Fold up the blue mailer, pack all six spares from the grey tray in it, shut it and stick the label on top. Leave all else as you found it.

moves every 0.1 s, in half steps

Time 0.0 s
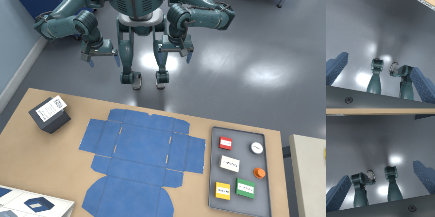C566 R435656374500600499400500499110e375633407 L513651373500600499400500500110e567628414

hold
R500496500 L500496500
R500488500e500488500 L500488500e500488500
R500474500e500474500 L500474500e500474500
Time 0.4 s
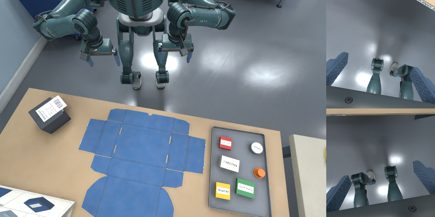C566 R435654374500600499400500499110e375633407 L513649373500600499400500500110e567628414

R500462500e500462500 L500462500e500462500
R500452500e501454499 L500452500e499456499
R500444500e501450499 L500444500e499450499
R500446500e501450499 L500448500e499450499
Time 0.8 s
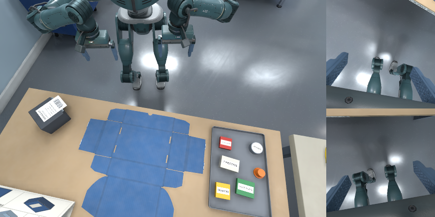C566 R435644374500600499400500499110e376623407 L513639373500600499400500500110e566619414

R500454500e500452500 L500452500e500452500
R500454500e500452500 L500454500e500452500
R500454500e500454500 L500454500e500454500
R500454500e500454500 L500456500e500454500
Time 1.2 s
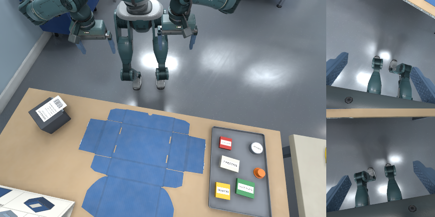C566 R435634374500600499400500499110e376613407 L512629373500600499400500500110e566608414

R500458500e500456500 L500458500e500456500
R500456500e500456500 L500456500e500456500
R500458500e500458500 L500456500e500458500
R500458500e500458500 L500458500e500458500
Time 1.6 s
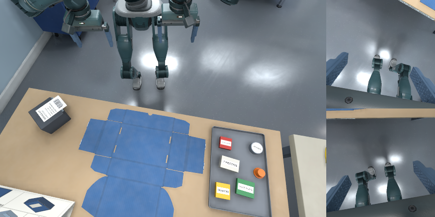C566 R435625374500600499400500499110e376604407 L512620373500600499400500500110e566599414

R500458500e500458500 L500458500e500458500
R500458500e500458500 L500460500e500458500
R500462500e500460500 L500462500e500458500
R500470500e499466501 L500470500e504464502
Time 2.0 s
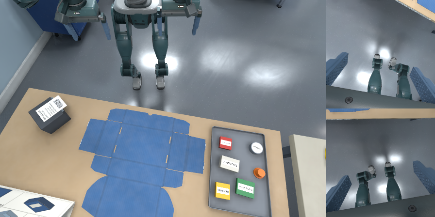C566 R435617374500600499400500499110e376596407 L512612373500600499400500500110e566591414

R500484500e496478501 L500482500e506480503
hold
hold
hold
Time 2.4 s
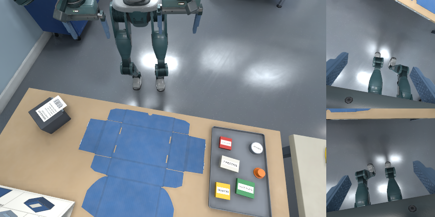C566 R435616374500600499400500499110e375593407 L513610373499600499400499499110e567588414

L500498500
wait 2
R504502502500502497500
R510506502503504494500
R518512502505508490500
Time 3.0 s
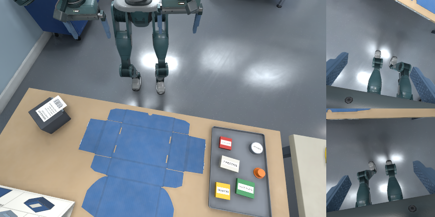C566 R436616375502600500400502500110e375593407 L513610373500600499400500500110e567588414

R525516504506510486500e499510501
R532520506508514479500e493510504
R538522506511518476500e491514505
R545524508516522472500e497520503
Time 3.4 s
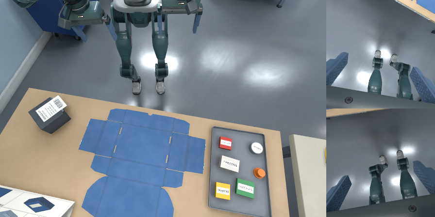C566 R442620376516599505402515510110e375596408 L513610373500600499400500500110e567588414

R552522510519528470500e496522504
R558522510523532466500e493528507
R560520510526536463500e491528508
R565514509532542461500e488530511
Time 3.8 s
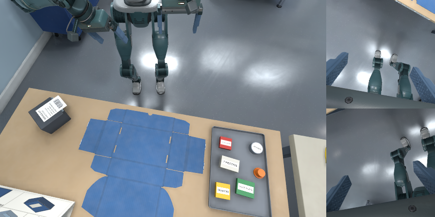C566 R454625378540590514413533535110e373601409 L513610373500600499400500500110e567588414

R568508506539546460500e491532511
R568504501546550458500e489532512
R563498492552554456500e491538514
R558492483559560455500e486540518
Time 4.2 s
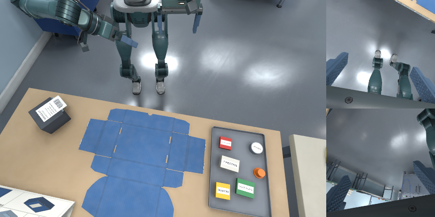C566 R468625378571568520443537573110e372608411 L513610373500600499400500500110e567588414

R551488473565562455500e488540519
R540488461573564456500e489542521
R528490445577566454500e488540522
R516484431582568450500e488538522
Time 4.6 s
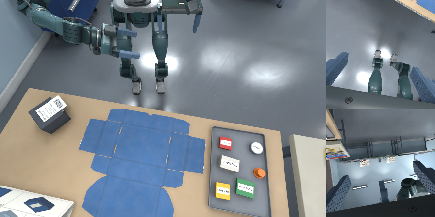C566 R477623370594533507492501600110e369616415 L513610373500600499400500500110e567588414

R508460423581564446500e493534519
R501422418578558437500e499522511
R492394410574554430500e506512503
R477392405576552429500e507508499
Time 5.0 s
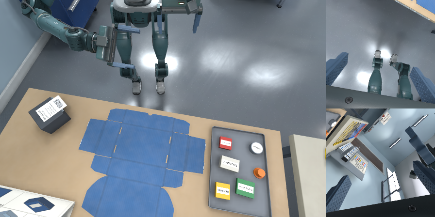C566 R477609353596495474518443580110e369621418 L513610373500600499400500500110e567588414

R460412404579548429500e510510499
R448438407583544431500
R441470413587542432500
R439500423588540437500
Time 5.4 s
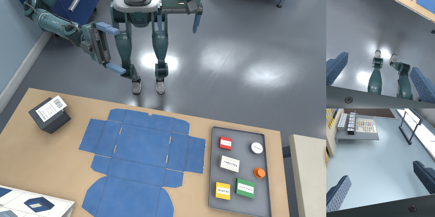C566 R467596334574479436497404528110e371622417 L513610373500600499400500500110e567588414

R442528436591538440500e510512499
R449548452589534444500e513516499
R457570474589530449500
R461586492590530454500
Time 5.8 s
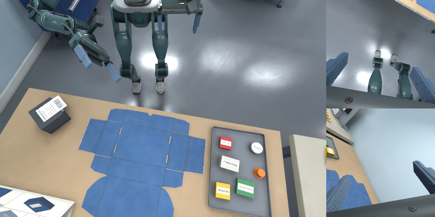C566 R456605323551504414457415470110e372624417 L513610373500600499400500500110e567588414

R452604506593530459500
R429622513591532464500
R401630519588536469500e468500521
R388628531584538473500e459496526
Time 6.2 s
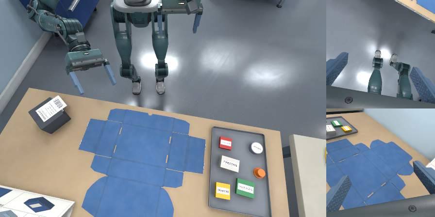C566 R442630326539548421428462442110e369625420 L513610373500600499400500500110e567588414

R394610544576538477500e459492526
R407596555572536478500e462494526
R418578561566534481500e466494525
R426564564560530480500e467494527
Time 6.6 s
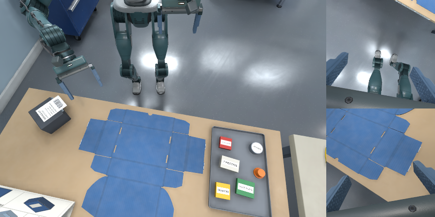C566 R422650336532578446411504454110e361624425 L513610373500600499400500500110e567588414

R439550563555526483500e472492523
R449540563549524486500e475492520
R459526556543522488500
R463520552539518489500
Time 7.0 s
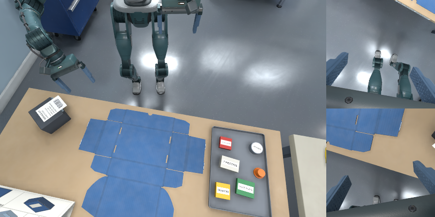C566 R411659349534589470407527476110e356623430 L513610373500600499400500500110e567588414

R471514545532514490500
R477510537526512493500
R483506529520510495500
R488502519514506495500
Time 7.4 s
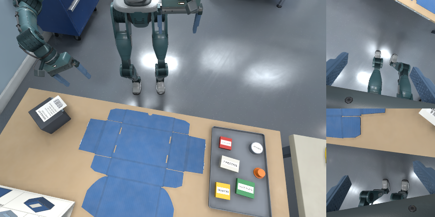C566 R405661357537592485407536491110e353622433 L513610373500600499400500500110e567588414

R494502511509502498500
R497500506
hold
hold
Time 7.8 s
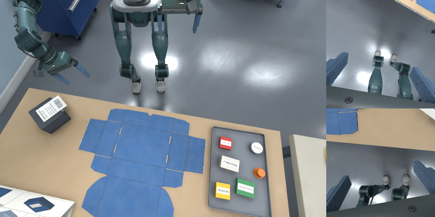C566 R404661359537592488407537493110e353622433 L513610373500600499400500500110e567588414

hold
B502501499
B507505497
B515511493
B524517488
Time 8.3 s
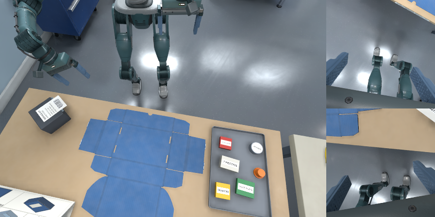C566 R405661357537592487407537494110e354622431 L513610370500600499400500500110e568588411

B533522484
B539527481
B545531478
B549534475
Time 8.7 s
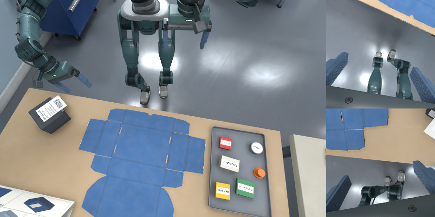C566 R409661345537592485407537499110e362622422 L517610352500600499400500506110e574588390

B553535474
B553536474
B552535475
B550534475
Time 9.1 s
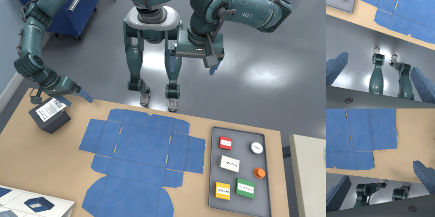C566 R413661327535592483407537506110e372622408 L522610326500600499401500513110e581588360

B547531477
B541528480
R499500501 B535524483
B527519486
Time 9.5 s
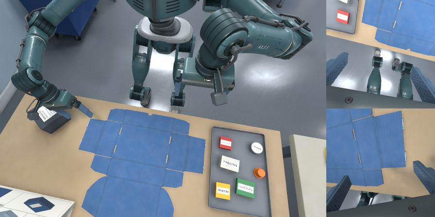C566 R415661313534592481408537512110e379622396 L524610305499600500402500519110e585588335

B519513490
B510507495
hold
hold
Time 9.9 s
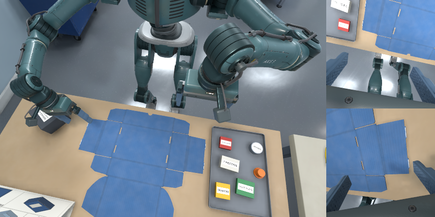C566 R415661308534592480408537513110e381622392 L524610299499600500402500521110e586588328

hold
hold
hold
R511516482501500504460 L496546498493500501486e517504507
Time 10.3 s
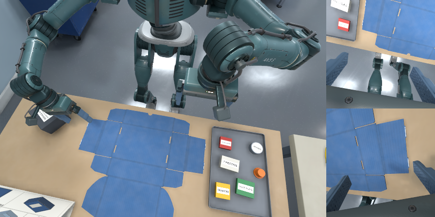C566 R415661309534592480408537513110e381622392 L524610299499600499402500521110e586588328

R523532463501502510460 L490594495487500504500e536506516
R531542451499502511460 L490620492486500502500e535522515
R528542453499502511460e521510476 L490616492484500503500e522540510
R525540453499502511460e539510454 L488614495484500503500e517548509
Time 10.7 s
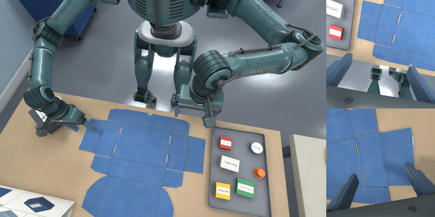C566 R421669300527594480406531514077e387624384 L522632298498599489402500521096e591592331

R525540453501504513460 L489614497484500503500e511552509
R529540452501504513460 L489616494484500503500e507560510
R528542453501502513460 L489616494486502505500
R528540453499502511460 L488614495486502505500
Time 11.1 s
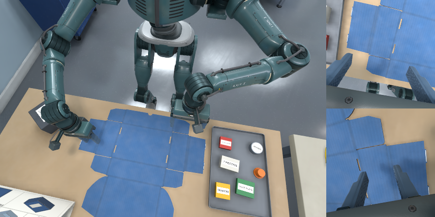C566 R426677290519596480404522517041e397627374 L519656297495598479402500521096e593604333

R528536456499502511460 L489616494484500503500
R517522474 L489614494484500503500
L489606494484500503500
R499500499 L493566498489500502500
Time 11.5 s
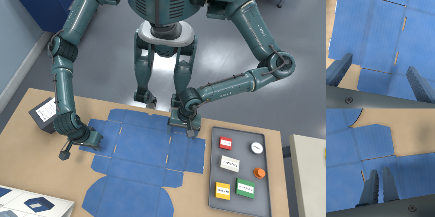C566 R430682284514597480403517518009e404627368 L517677295493595470402500521096e592616335

L497526500
R500500500
hold
hold
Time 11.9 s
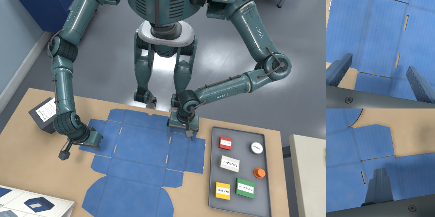C566 R430682284514597480403517518000e404627368 L517683295493594466402500521096e591618336

hold
R506524503 L506522500e499504501
R510546505500502500500 L510544502e501508504
R510552505 L510550502
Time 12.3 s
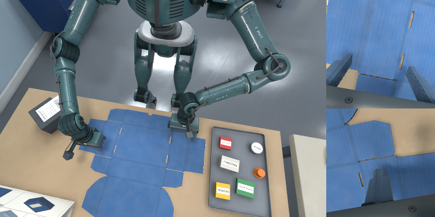C566 R431688284514597480403518519000e405629368 L518688295493594467402500521096e592618336

R506538500 L506540500500502500500
R503530500 L503532500
R501526501 L500526500
R500520503
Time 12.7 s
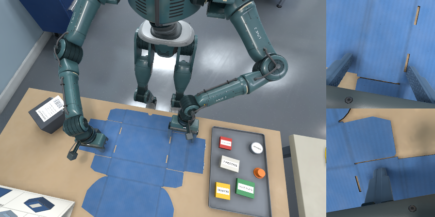C566 R432692284514597478403518518000e407631368 L518692295492594466402499522095e591621337

L501518501
hold
hold
R503520519 L505518517
R508520536 L508520536
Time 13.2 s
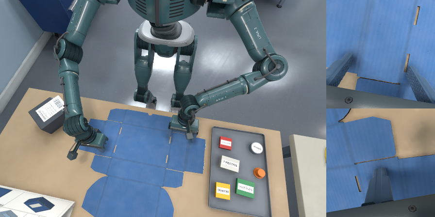C566 R432692285514597478403518518000e406631369 L518692296491593465402499522096e592621337

R512520552 L513520553
R513522556 L513520559
R513522556 L513520556
R511522554506498500500 L513522556
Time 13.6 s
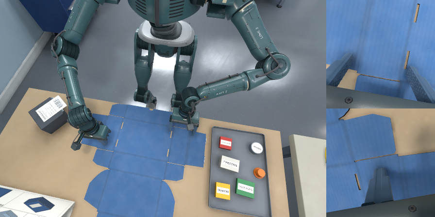C566 R433692293513596477403518518000e400634376 L520692304491593464402499522096e596622340

R513522556 L516522556506498497500
R511522554 L514522555
R508522539 L511522539
R504520523 L507518523
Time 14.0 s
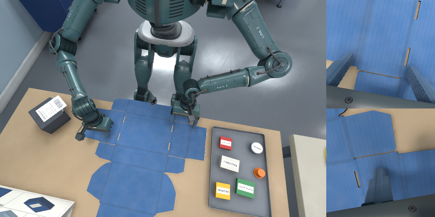C566 R435692301513596477403517518000e396635382 L522692312492593464402499521096e598623343

R501498513 L505498514e502490496
R494476505506500497500 L500476518504500499500
R475462487499498487500 L481466533498506510500
R455462471494496473500 L462470559492510521500
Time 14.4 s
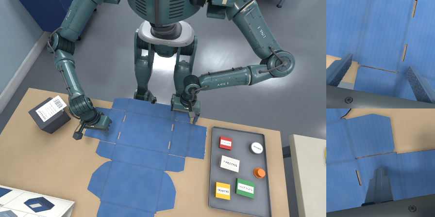C566 R434688301517596479404520517000e394634382 L521688317489593465403497523096e600621343

R440474463493494466500 L448484579489514529500
R431478457492494461500 L442490588488516532500
R430478455491492460500 L439490593488516535500
R434480460492494464500 L439488593487516533500e501540528
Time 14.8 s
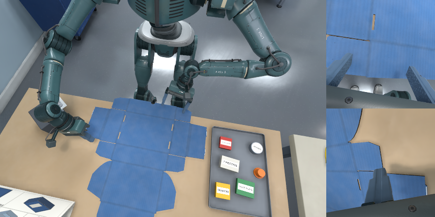C566 R420683293543587475412546511000e393631382 L509685334465585460408478534096e602627348

R459488475494496478500 L440488595487516533500e496544531
L445490588488516532500e495546534
L463494558493510522500
L486496521
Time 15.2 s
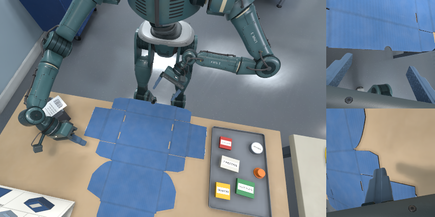C566 R415681290552582474417555508000e395630379 L499683351445573459418463545096e601636354

hold
hold
R500500500 L500502500
hold
R501502499 L493504501500498508500
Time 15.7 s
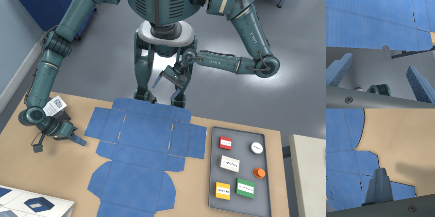C566 R415681290551582474417555508000e395630379 L498683351444572459419463545096e601636355

R501506499 L480508502499496523500
R504510499500500497500 L470510503500494535500
R504512499 L466510504501494540500
R504512499 L467510505499494541500e506528543
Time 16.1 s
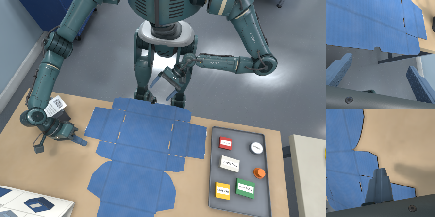C566 R415682289552581474417556508000e395631378 L493685352432559457427447542096e603640361

R506510497 L467510503499492541500e501530545
R504510499 L472512496501494534500
R504510499 L477516486500496524500
R503512500499500499500 L483520472499498514500
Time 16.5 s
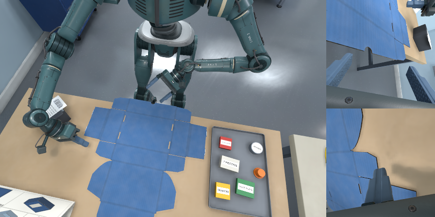C566 R416684289552581474417556508000e397631378 L487688351422542453440430539096e602646369

R504510499 L486524461
R504510499 L491506463
R504510499 L495470480
R504510499501500499500 L499442493e507478472
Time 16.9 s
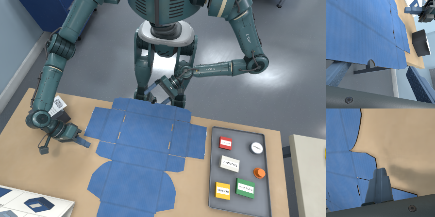C566 R417687289553581473418556508000e398632377 L485688344421539453442429539096e601646367

R504510499 L500436497e509476471
R506510497 L499434496e507476472
R504510499499500499500 L497434494e503476473
R503510500 L499436493e503476473
